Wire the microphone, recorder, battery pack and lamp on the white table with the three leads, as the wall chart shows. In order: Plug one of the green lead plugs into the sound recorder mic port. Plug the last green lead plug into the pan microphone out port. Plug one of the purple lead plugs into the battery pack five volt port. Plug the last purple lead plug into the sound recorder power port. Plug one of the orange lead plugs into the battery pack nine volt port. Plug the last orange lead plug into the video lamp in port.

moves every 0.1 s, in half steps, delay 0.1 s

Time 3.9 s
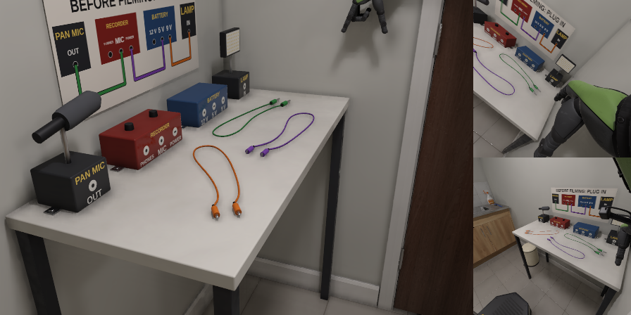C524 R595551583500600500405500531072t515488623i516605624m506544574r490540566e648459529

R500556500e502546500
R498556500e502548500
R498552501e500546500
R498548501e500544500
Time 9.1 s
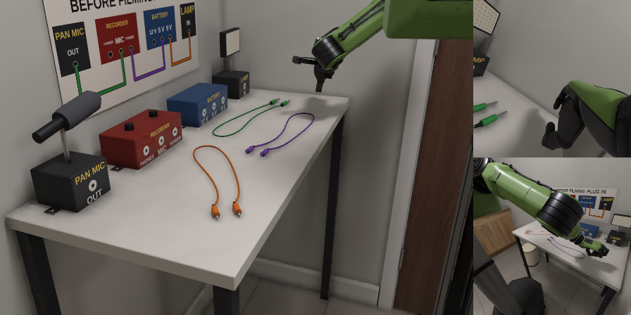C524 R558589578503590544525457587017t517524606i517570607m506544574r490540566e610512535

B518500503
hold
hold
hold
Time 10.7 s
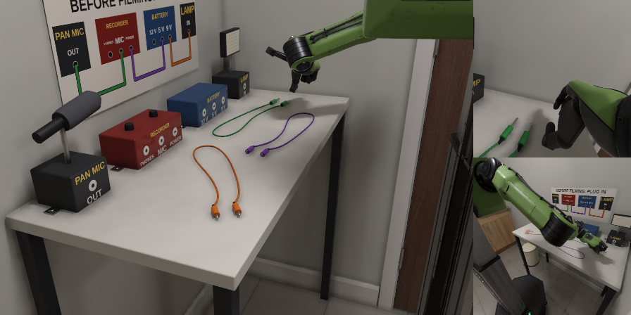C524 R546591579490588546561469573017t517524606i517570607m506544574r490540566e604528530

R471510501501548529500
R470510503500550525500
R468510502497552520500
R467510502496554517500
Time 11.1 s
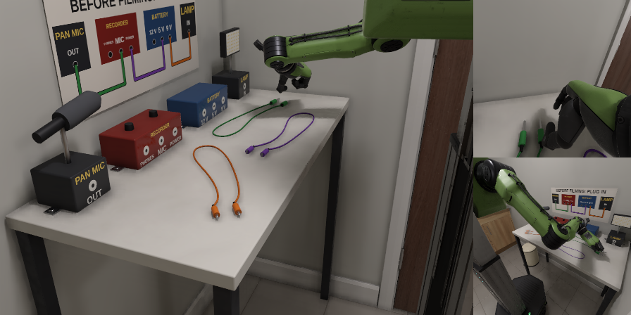C524 R540593579490587549588485545018t517524606i517570607m506544574r490540566e593542524

R465512501496554517500
R460514504496552517500
R456514503494550515500
R467510500494540509500
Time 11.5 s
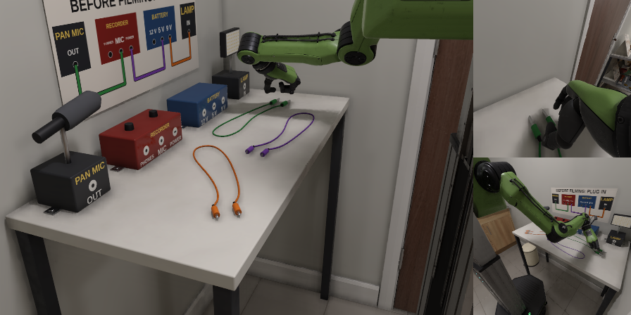C524 R532596580498588548600498508018t517524606i517570607m506544574r490540566e574549521

R482504498495526503500
R494500499498512501500
hold
R500500500500500500500
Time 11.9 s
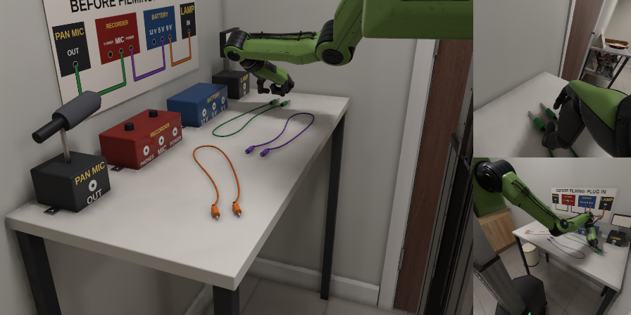C524 R529597580503589545600501491018t517524606i517570607m506544574r490540566e561548520

hold
hold
hold
R500500498
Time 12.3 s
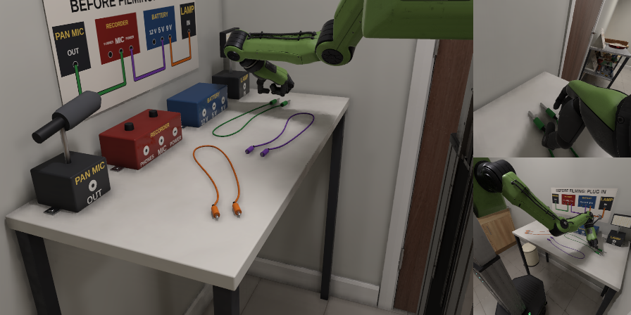C524 R528597580504589545600501491018t517524606i517570607m506544574r490540566e561548520

hold
hold
R500500500
R502502500t500501500
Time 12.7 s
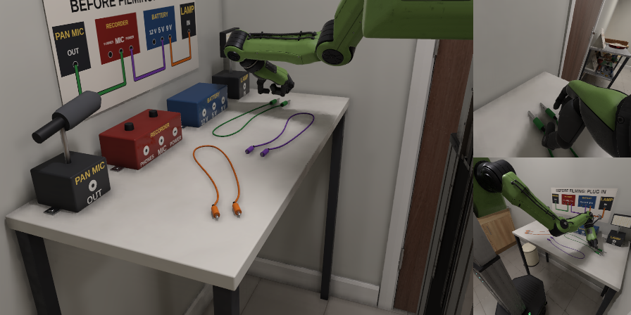C524 R529597580503589545600501491018t517524606i517570607m506544574r490540566e561548520

R510508502502500499500t500503499i500497499r500500499
R520518503504500499500t500502500i500498500r500500499
R530528505504498499500t500503499i500497499m500500499
R534534504505498497500t501500501i500499501m500500501r500500501
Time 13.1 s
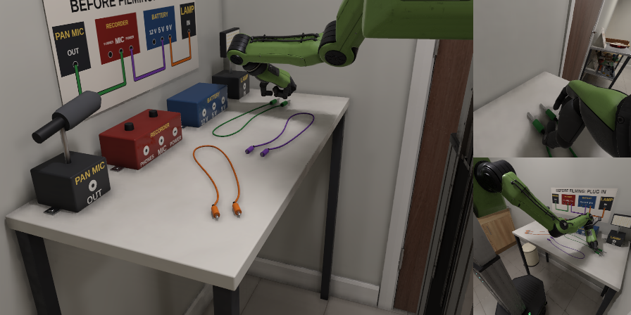C524 R532601580504588547600500491014t517526606i517568607m506544574r490540565e564549519

R526532504t500502499i500497499m500500499r500501500
R516528502t500498501i500500501m500500501r500500501
R506524500498498501500t500499500
R500522498
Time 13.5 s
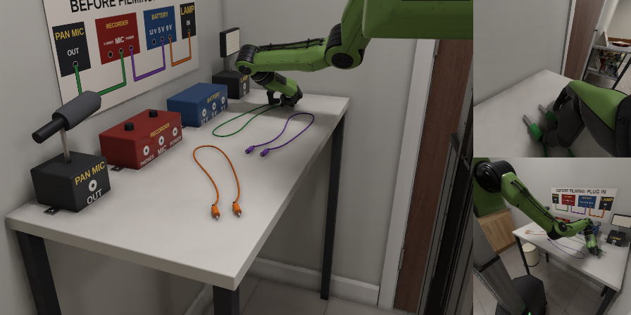C524 R537607581504588548600500492014t517526606i517567608m506543574r490540566e566551518

R498514500498500501500
R500510500
R500510500498500500500
Rt500504501i500496501
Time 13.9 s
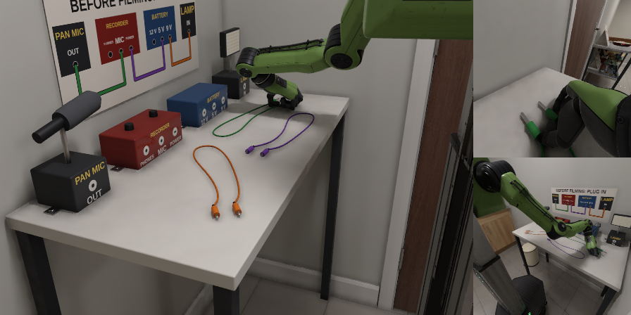C524 R536608581504588547600500492014t518526605i518567607m506544574r490540566e565551518

hold
hold
Rt499503500i500495500
hold
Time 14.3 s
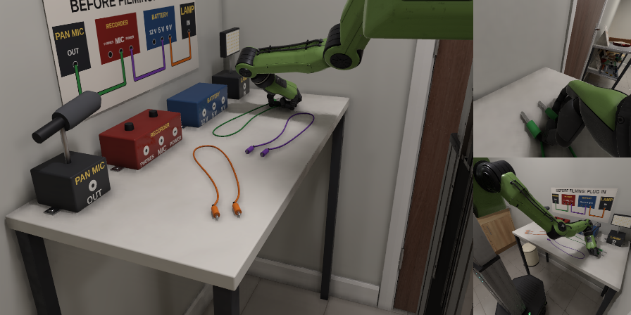C524 R536608581504588547600500492009t518529606i518564607m506544574r490540566e565551518

Rt499502500i500496500
R502510500t499503501i500496501
hold
Rt499500500i500500501
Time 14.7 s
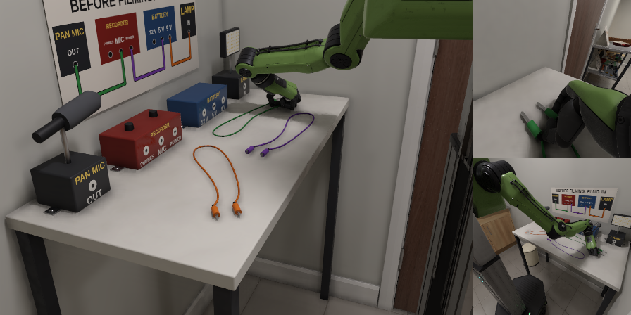C524 R536608581504588547600500492005t519531606i518560607m506544574r490540566e565551518

Rt499503498i500498498m500500498r500500498
Rt500507497i501495497m500500497r500500497
Ri501494497m500500497
Rt500507498i501493498m500500497r500500497
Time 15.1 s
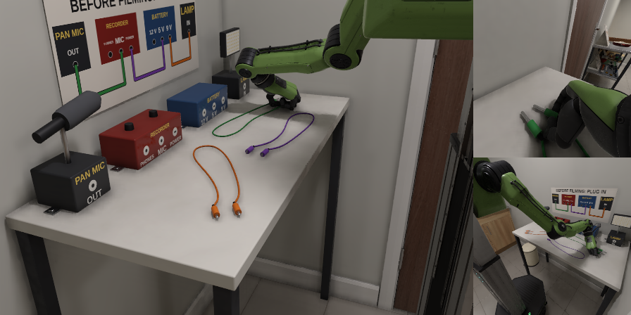C524 R536609581504588547600500492002t519534604i519559605m506544572r490540564e565551518

Rm500500497r500500497
Rm500500497
Rt500507498i501493498m500500497r500500497
hold
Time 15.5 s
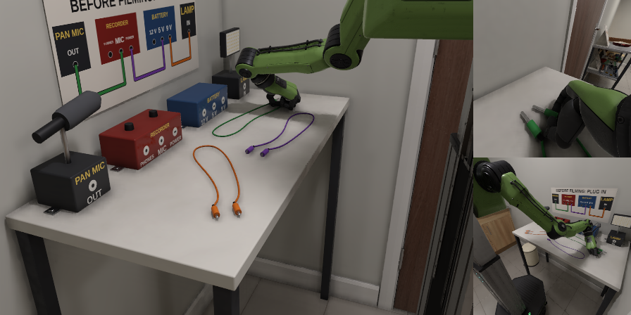C524 R536609581504588547600500492001t519535605i519558606m506544568r490540561e565551518

R502504500m500500497r500501497
R502500499502500500500
R500486498504500499500m500500497r500501498
R498468500506500500500
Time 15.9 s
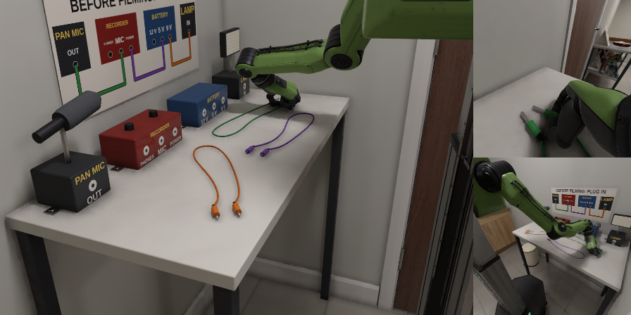C524 R536608581504588547600500492001t518534605i518558607m506544566r490541558e566551518

R487456493506496501500i501492497m500501498r500501498
R472460479503488503500t500504499i501495499m500501498
R457472458498476508500t500503499m500501499r500501499
R444488434493464511500i501496498
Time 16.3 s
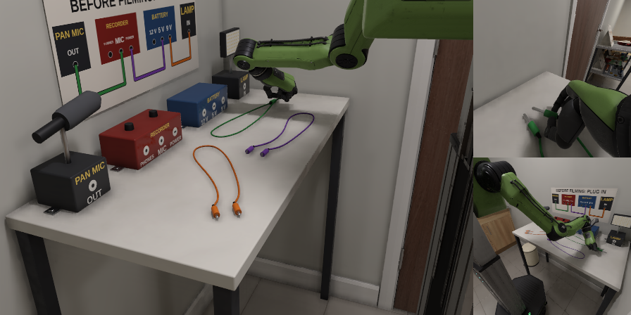C524 R532600578499587550600502499002t518534606i518558608m506545563r490542556e569551519

R441498417487458511500i501495497
R441500409485456511500t501505498i501494497
R443500407484458513500t501506497i501493496
R444502403482460512500t501507497r500501500
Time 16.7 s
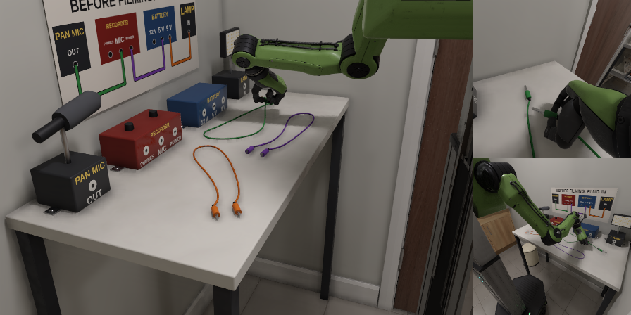C524 R519599560478590538595511528002t518534606i519558608m506545563r490543556e574555513

R444502403481462512500t501508496i502492495
R442502405479466511500t501509496i502491495
R442502405479470511500t501508497i501492496
R440504404479472511500t501506498i501493496
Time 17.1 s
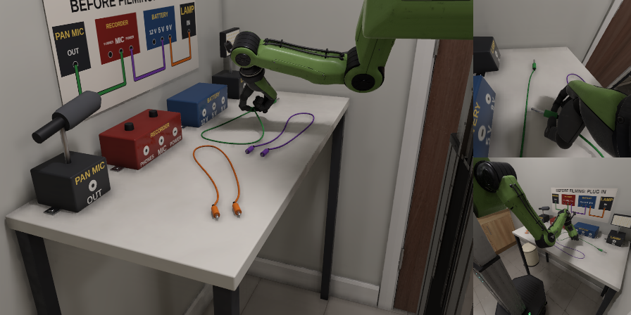C524 R505600536461591515582526551001t518535605i519558608m506545563r490543556e573563502

R440504404479472511500t501503499i501496498
R439502406478472513500i501496498
R438502404482472516500
R437504406482470520500
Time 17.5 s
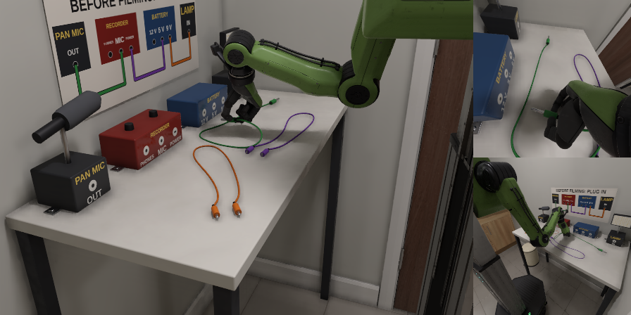C524 R494600518453588495569540561002t518534606i519558608m506545563r490543556e569567493

R439504406484470523500
R440502404484472523500
R440502404484474523500t501505498i501494496
R438502404486474523500t501504499i501495497
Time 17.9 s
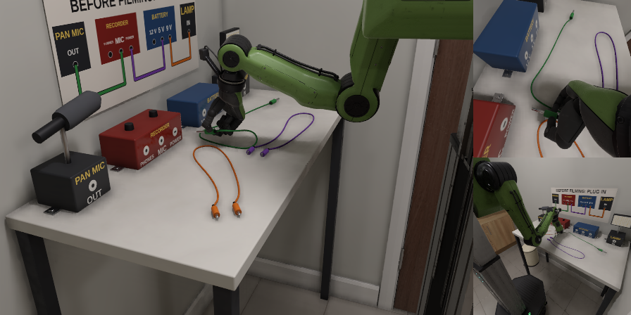C524 R480600498444578474547557567002t518534606i519558608m506545563r490543556e565571479

R445502416487478519500t501505498i501494497
R460500438490484514500t501506498i501494497
R478500464t501505498
R491500485497496503500t500503499i500496498
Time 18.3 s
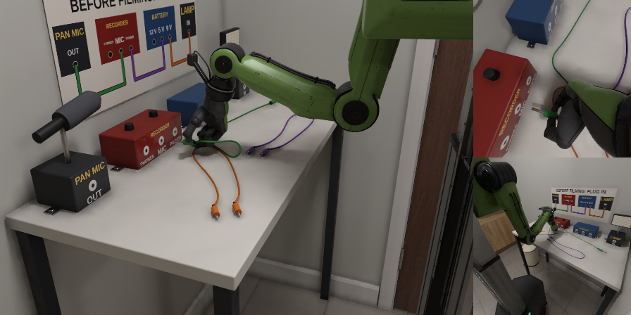C524 R470600482439568460530567568002t518534606i519558608m506545563r490543556e561572466

hold
Rt501503499
Rr500499501
hold
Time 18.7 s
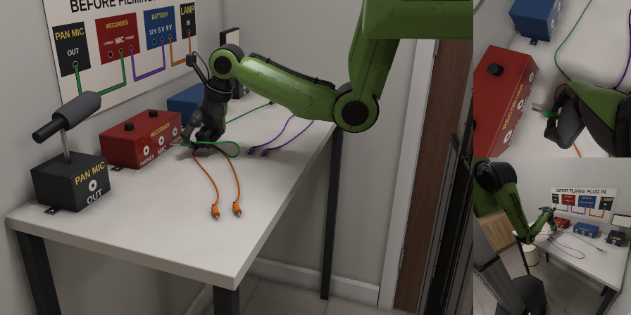C524 R469600481439568459529567568003t518534606i518558608m506545563r490543556e560572465

hold
hold
B499500505
B498500518
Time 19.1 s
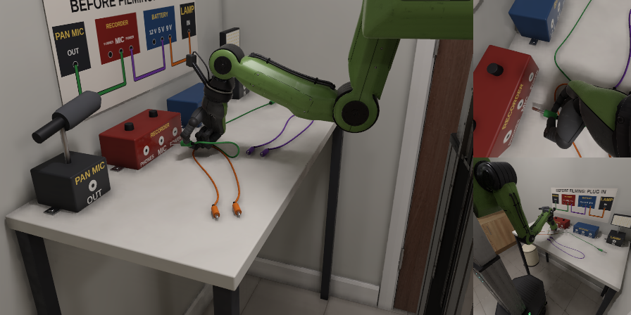C524 R469600480439568458529567568003t519533606i518558608m506545563r490542557e560572465

R500500498 B496500536
B494500552
R499500498 B492500561
B492500563
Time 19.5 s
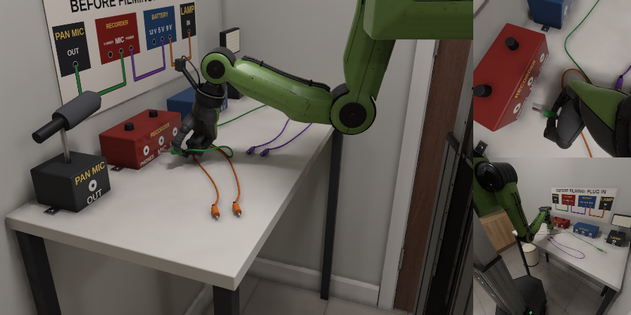C524 R464600464446568450519568571003t519533606i518558608m506545563r490542557e556572461

B493500558
B494500546
B496500527
hold
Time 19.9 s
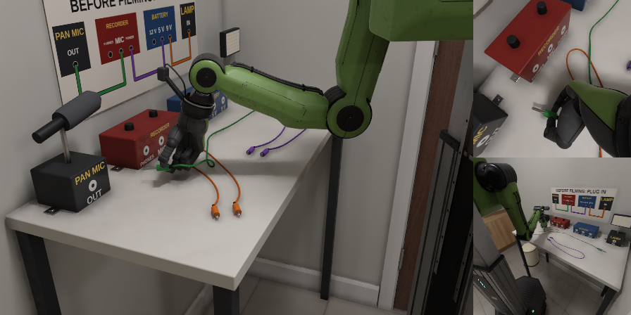C524 R461600447453568443509568573003t519533606i518558608m506545563r490542557e553572457

R501500502
hold
hold
hold
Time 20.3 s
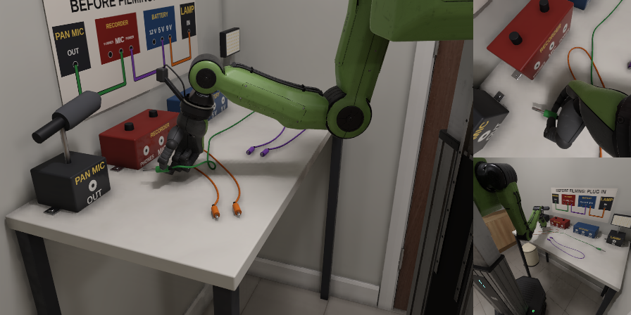C524 R461600447453568444509567573003t519533606i518558608m506545563r490542557e553572457

hold
R507498522503506503500
R514496549505514503500
R523496574509522506500
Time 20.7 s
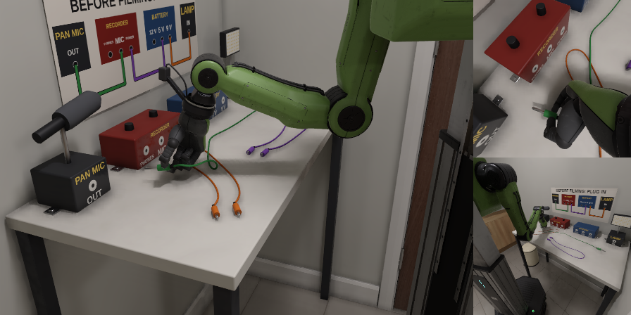C524 R462600452449568448512566574003t519533606i518558608m506545563r490542557e555572460

R528496592513526507500
R530496601515526508500
R529494598515526508500
R522496576511520505500
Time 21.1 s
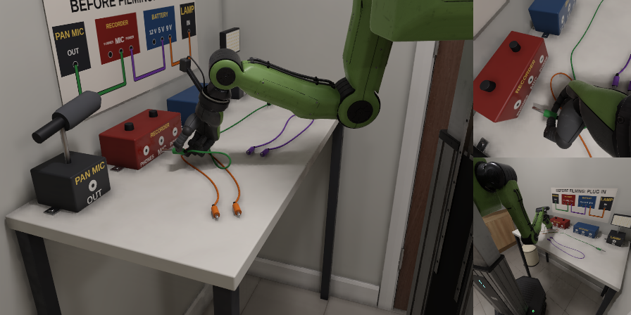C524 R468599473437569465523560577003t519533606i518558608m506545563r490542557e564571476

R516498550508512502500
R508498525506506501500
hold
hold
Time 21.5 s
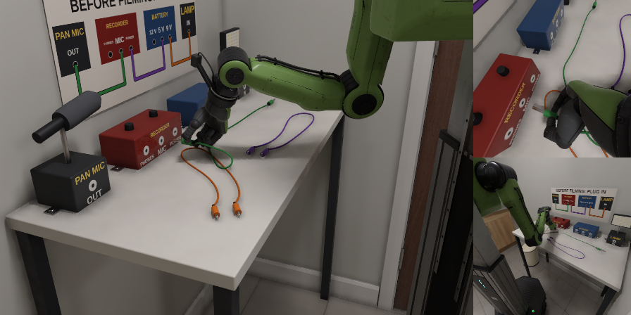C524 R470599480434570471526557578003t519533606i518558608m506545563r490542557e566569481

hold
hold
R500500500
hold
